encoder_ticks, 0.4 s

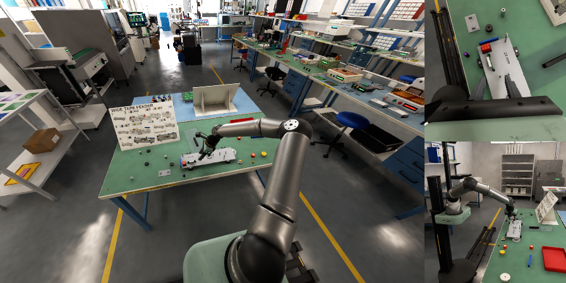R joints 45 64 62 102 -41 37 -50, 590 79 888, 11 47 -87, 97 -23 0, 42. Torso joints 550. Base. Camera 13 132 1566, 70 -16 -70, -22 -98 0
2558,2775,2752,3207,1582,2474,1475,42,550,0,0,2048

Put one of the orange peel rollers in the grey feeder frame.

2615,2696,2686,3218,1577,2481,1557,42,549,0,0,2048
